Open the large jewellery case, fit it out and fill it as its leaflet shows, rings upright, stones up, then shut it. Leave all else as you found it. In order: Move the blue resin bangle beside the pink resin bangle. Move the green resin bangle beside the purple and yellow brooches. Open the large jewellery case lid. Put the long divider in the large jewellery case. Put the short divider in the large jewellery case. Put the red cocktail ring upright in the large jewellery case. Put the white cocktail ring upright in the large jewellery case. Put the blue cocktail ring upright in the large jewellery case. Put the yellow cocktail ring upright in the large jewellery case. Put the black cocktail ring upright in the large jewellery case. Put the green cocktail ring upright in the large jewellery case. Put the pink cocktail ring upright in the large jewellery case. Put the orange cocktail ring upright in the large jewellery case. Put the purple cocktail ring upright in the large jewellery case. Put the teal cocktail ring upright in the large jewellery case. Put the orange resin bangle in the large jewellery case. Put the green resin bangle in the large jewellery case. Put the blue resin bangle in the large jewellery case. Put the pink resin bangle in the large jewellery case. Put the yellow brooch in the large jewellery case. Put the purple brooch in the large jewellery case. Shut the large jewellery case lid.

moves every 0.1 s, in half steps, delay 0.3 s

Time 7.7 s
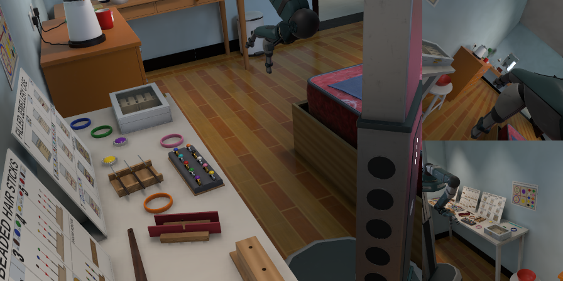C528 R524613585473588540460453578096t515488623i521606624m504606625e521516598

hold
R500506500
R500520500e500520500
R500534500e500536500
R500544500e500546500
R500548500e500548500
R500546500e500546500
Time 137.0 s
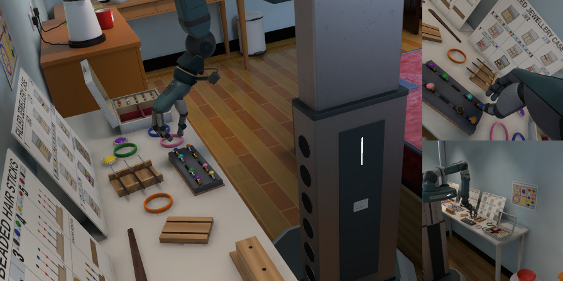C528 R461631512500600500408500460016t515531624i524562626m506562626e487491527

R499532503
R501522502
hold
R500502500
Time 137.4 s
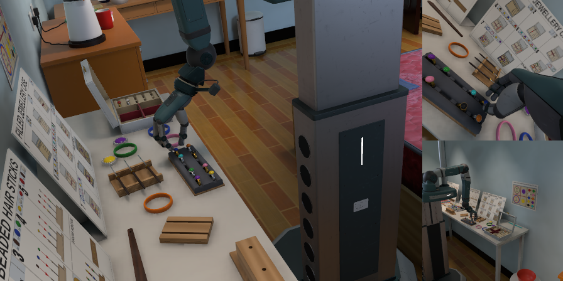C528 R460640512500600500408500461016t515531624i524562626m506562626e485499527

hold
hold
Rt501502500i500498500m500499500
Rt501503499i500498499m500498499
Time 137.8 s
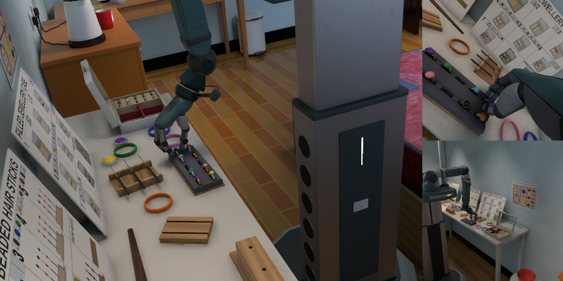C528 R460643512500600500408500461016t515531624i524562626m506562626e485502527

Rt500501500i500499500m500499500
Rt500502499i500499499m500498499
Rt500501500i500499500
hold
Rt500501500
hold
Rt500499500m500501500
Rt500501500m500500501
hold
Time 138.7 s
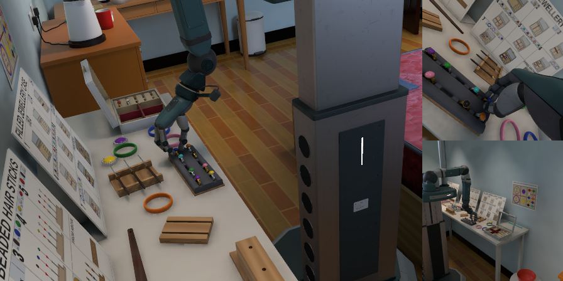C528 R460643512500600500408500461010t515534624i524560625m506560625e485502527

Rt500501500
Rt500502501i500498501m500497500
Rt500501500i500499500m500499499
Ri500498500m500498500
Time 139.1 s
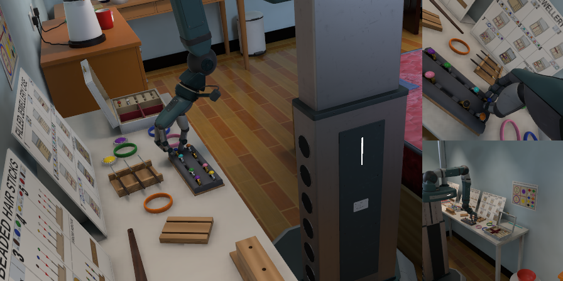C528 R460643512500600500408500461010t515535624i524559625m506560625e485502527

Rt500502499m500499499
hold
hold
R500490500m500499500
